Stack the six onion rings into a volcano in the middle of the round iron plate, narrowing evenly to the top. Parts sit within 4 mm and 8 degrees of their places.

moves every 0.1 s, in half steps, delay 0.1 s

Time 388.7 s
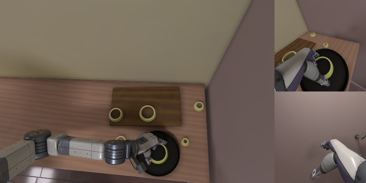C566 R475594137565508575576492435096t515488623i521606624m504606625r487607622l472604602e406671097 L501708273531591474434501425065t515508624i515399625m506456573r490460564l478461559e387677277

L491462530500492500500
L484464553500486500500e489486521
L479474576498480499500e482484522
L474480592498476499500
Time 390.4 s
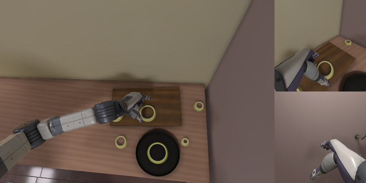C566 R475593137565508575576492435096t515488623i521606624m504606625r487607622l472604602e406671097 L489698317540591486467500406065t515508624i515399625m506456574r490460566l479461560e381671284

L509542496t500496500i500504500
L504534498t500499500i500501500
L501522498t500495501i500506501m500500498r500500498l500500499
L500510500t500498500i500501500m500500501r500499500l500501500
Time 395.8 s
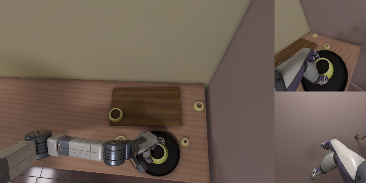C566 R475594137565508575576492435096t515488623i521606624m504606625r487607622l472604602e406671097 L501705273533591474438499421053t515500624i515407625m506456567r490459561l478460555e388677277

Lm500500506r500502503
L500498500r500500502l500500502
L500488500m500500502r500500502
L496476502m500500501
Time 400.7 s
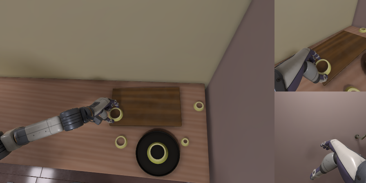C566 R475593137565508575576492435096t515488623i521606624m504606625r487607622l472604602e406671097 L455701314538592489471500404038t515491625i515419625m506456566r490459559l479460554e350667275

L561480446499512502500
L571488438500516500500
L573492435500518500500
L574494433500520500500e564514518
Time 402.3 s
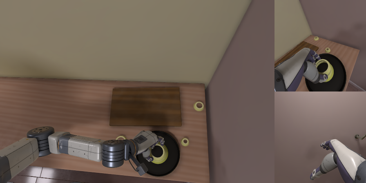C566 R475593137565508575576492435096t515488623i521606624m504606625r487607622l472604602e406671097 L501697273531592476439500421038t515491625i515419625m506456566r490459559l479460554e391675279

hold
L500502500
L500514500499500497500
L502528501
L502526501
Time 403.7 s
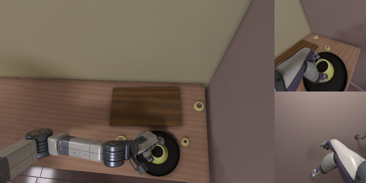C566 R475594137565508575576492435096t515488623i521606624m504606625r487607622l472604602e406671097 L501702273532592476439501421041t515492625i515417626m506456566r490459559l479460554e389676278

Lt500505500i500495500
Lt500507500i500491500m500500504r500500502l500500502
Lt500504500i500494500m500500506r500502503l500501504
Lt500501500m500500506r500502503
L500498500m500500504r500501503l501501503
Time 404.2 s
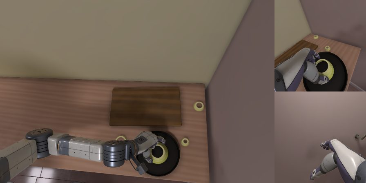C566 R475594137565508575576492435096t515488623i521606624m504606625r487607622l472604602e406671097 L501702273532592476439501421050t515498625i515409626m506456572r490460562l478461557e389676278

L500488500l500500502
L497476501r500500502
L480472506500498500500m500500501l500500501
L457476513502494501500r500499501e465492511
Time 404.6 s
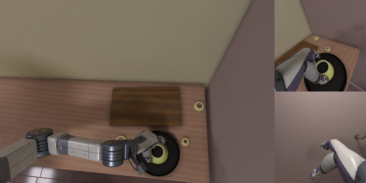C566 R475594137565508575576492435096t515488623i521606624m504606625r487607622l472604602e406671097 L499698273532592476439501421049t515497625i515409626m506457574r490461565l478461559e388676279

L432488519500490500500r500499501e439492507
L415502523500488500500
L407512525499486502500
L407514525499486502500
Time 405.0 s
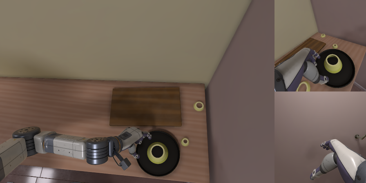C566 R475593137565508575576492435096t515488623i521606624m504606625r487607622l472604602e406671097 L482697278534592479446501416049t515497625i515409626m506457574r490460566l479461559e372674278

L406516527499486502500e404482476
L411516527500486500500e407476476
L423514523502488501500e420476477
L437512518502492501500
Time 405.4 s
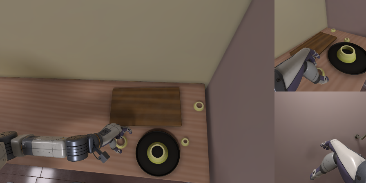C566 R475593137565508575576492435096t515488623i521606624m504606625r487607622l472604602e406671097 L464700284535592483455501411049t515497625i515409626m506457574r490460566l479461559e353670273

L463508510
L487504506
L499502502
hold
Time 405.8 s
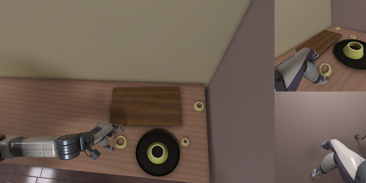C566 R475594137565508575576492435096t515488623i521606624m504606625r487607622l472604602e406671097 L459701285535592484456501410049t515497625i515409626m506457574r490460566l479461559e348668271

hold
hold
L505520496t500496500i500504500
L510540495
L509544496t500496500i500504500
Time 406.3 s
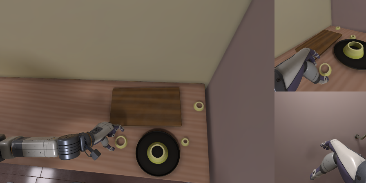C566 R475593137565508575576492435096t515488623i521606624m504606625r487607622l472604602e406671097 L460704285535592483456500410046t515495625i515412626m506457574r490460566l479461559e348670269

L504536498t500496500i500504500
L500522500t500499500i500502500
L500510500t500495500i500505500m500500498r500500498l500500498
Lt500499500i500502500m499500500r500500501l501500500
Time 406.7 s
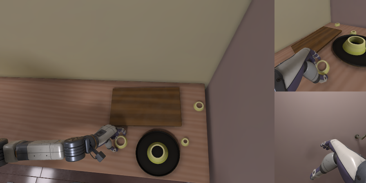C566 R475594137565508575576492435096t515488623i521606624m504606625r487607622l472604602e406671097 L460710285535592483456501410041t515492625i515416626m506457574r490460566l479461559e349671267

Lt500495500i500506500m500500498r500500499l501500499
Lt499500500i500498500m500500501r500500501l500500501
hold
Lt500497500i500505500l500500501
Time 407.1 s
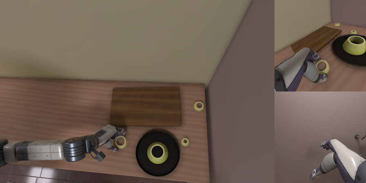C566 R475594137565508575576492435096t515488623i521606624m504606625r487607622l472604602e406671097 L461711284535592483456501410037t515489625i515418626m506457573r490460565l479461559e349671267

Li500504500
Lt500496500i500505500
Lt500496500i500506500
hold
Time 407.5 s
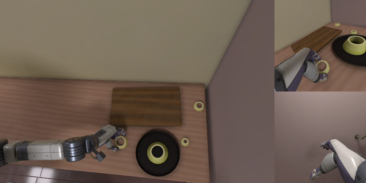C566 R475594137565508575576492435096t515488623i521606624m504606625r487607622l472604602e406671097 L460711284535592483456501410033t516487625i515422626m506457574r490460566l479461560e349671267

Lt499498500i500502500
Lt500494499i501505499m500500498r500500498l500500498
Lm500500497r500500497
Lt500492499i500507499m500500497l501500497
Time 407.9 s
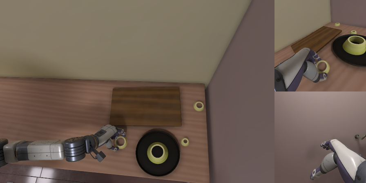C566 R475594137565508575576492435096t515488623i521606624m504606625r487607622l472604602e406671097 L460711284535592483456501410031t516486624i515424626m506456572r490460564l479461558e349671267

Lm500500497r500500497
Lm500500497r500500497l501499497
Lm500500497
L500498500
L500488500i501506499m500499498r499499499l500499499
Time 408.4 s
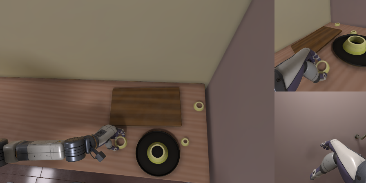C566 R475594137565508575576492435096t515488623i521606624m504606625r487607622l472604602e406671097 L461711284535592483456501410030t515485624i515425625m506456568r490460561l479460555e349671267

L503474499e504496517
L515460495e519498523
L531452491500502500500
L557452483
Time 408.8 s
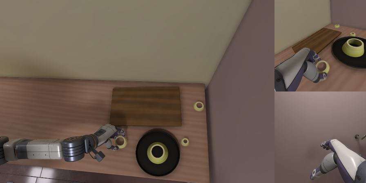C566 R475593137565508575576492435096t515488623i521606624m504606625r487607622l472604602e406671097 L463704284535592483456501410030t515485624i515425625m506455567r490459560l479459554e353671271

L577460477500504500500
L591466474500506500500e605524524
L594468473500506500500e611518521
L594474473500504500500e609514513
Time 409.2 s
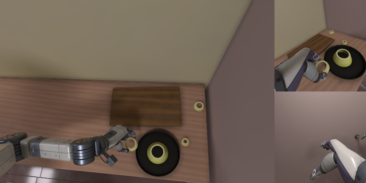C566 R475594137565508575576492435096t515488623i521606624m504606625r487607622l472604602e406671097 L479696279535592482453501412030t515485624i515425625m506455567r490459560l479459554e374676276

L592480472500504500500
L578492475500504500500
L564500480
L538502488
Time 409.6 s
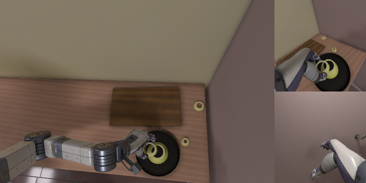C566 R475594137565508575576492435096t515488623i521606624m504606625r487607622l472604602e406671097 L497693273534592481451501413030t515485624i515425625m506455567r490459560l479459554e393678275

L515500495
hold
hold
hold
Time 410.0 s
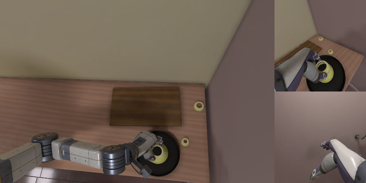C566 R475593137565508575576492435096t515488623i521606624m504606625r487607622l472604602e406671097 L501693272534592481451501413030t515485624i515425625m506455567r490459560l479459554e395678274

hold
L501516503
L501530503
L501528503
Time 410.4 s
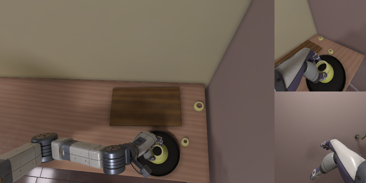C566 R475594137565508575576492435096t515488623i521606624m504606625r487607622l472604602e406671097 L501696273534592481451501413030t515485624i515425625m506455567r490459560l479459554e394679274

L500516500
hold
hold
hold
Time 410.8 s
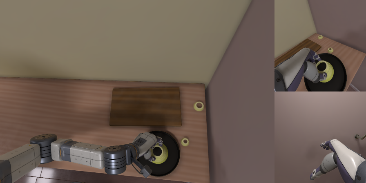C566 R475594137565508575576492435096t515488623i521606624m504606625r487607622l472604602e406671097 L501698273534592481451501413032t515487624i515424626m506455567r490459560l479459554e393679273

Lt500497500i500503500
Lt500501500i500500501
Lt500502500i500498500
Lt500504500i500496500
Lt500508500i500490499m500500502r500500502l500501501
Lt500505500m500501505l500502503
Lt500502500m500501505l500501504
Lm500501504r500500502l500500504
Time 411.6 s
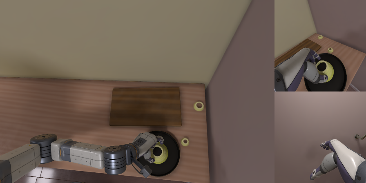C566 R475594137565508575576492435096t515488623i521606624m504606625r487607622l472604602e406671097 L501698273534592481451501413043t515493624i515414625m506456571r490459562l478461557e393679273

L500492500m500500503r500500502l501500502
L502480501r500500502l501500501e507492511
L508466510r500500502l501500501
L520460524r500500502l500500501
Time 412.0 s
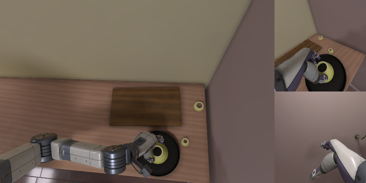C566 R475593137565508575576492435096t515488623i521606624m504606625r487607622l472604602e406671097 L502694273534592482451501413042t515492624i515414625m506456574r490459564l479461559e395678275

L539470543498498499500
L557492563499496497500
L568508577499494497500
L571516579498494496500
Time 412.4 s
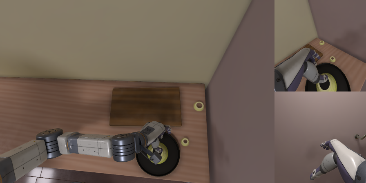C566 R475594137565508575576492435096t515488623i521606624m504606625r487607622l472604602e406671097 L513691286536592482453501412042t515492624i515414625m506456574r490459565l478461560e404674278

L573518580498494496500e556476516
L571520579499494497500
L572520582499494497500
L573520580498494496500
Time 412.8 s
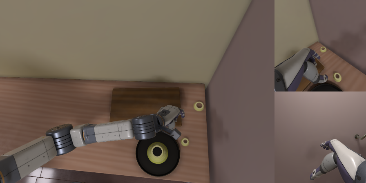C566 R475594137565508575576492435096t515488623i521606624m504606625r487607622l472604602e406671097 L528695303538590481457500410042t515492624i515414625m506456574r490459565l478461560e417669280

L573520580500494496500
L569520578500494496500
L562520571499494497500
L555520560
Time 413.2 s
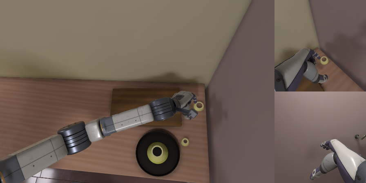C566 R475594137565508575576492435096t515488623i521606624m504606625r487607622l472604602e406671097 L543699319541589482460499408042t515492624i515414625m506456574r490459565l478461560e434659279

L538516542501498498500
L518508520
L506504506
hold
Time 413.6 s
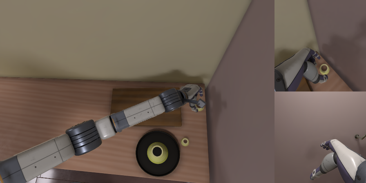C566 R475594137565508575576492435096t515488623i521606624m504606625r487607622l472604602e406671097 L548702325542589482461500408042t515492624i515414625m506456574r490459565l478461560e442653278

hold
hold
L507520497t500496500i500506500
L512538496
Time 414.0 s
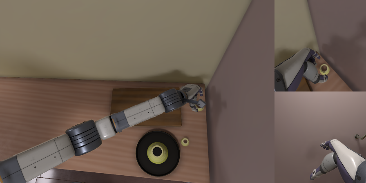C566 R475593137565508575576492435096t515488623i521606624m504606625r487607622l472604602e406671097 L549703325542589482461500408041t515491624i515415625m506456574r490459565l478461560e443652278

L509544496t500496500i500506500
L503534499t500496500
L500520500
L500510500t500499500i500502500
